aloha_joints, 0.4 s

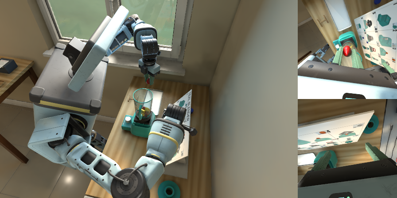R joints 127 44 -98 108 -78 89 -105, 469 -199 249, 1 1 -100, -20 -98 -1, 108. L joints 139 34 -89 114 116 -95 -58, 386 114 350, 1 0 -100, 65 -76 1, 27. Torso joints 448. Base. Camera 337 -618 1005, 4 68 -74, 100 -5 1
[2.418, 0.587, -1.560, 1.986, 2.029, -1.657, -1.016, 0.24, 2.224, 0.762, -1.705, 1.877, -1.369, 1.558, -1.836, 0.98, 0.448, 0.000, 0.000, 0.000]

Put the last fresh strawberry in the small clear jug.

[2.435, 0.439, -1.546, 2.005, 2.059, -1.593, -0.861, 0.22, 2.226, 0.762, -1.703, 1.877, -1.368, 1.559, -1.836, 0.98, 0.448, 0.000, 0.000, 0.000]
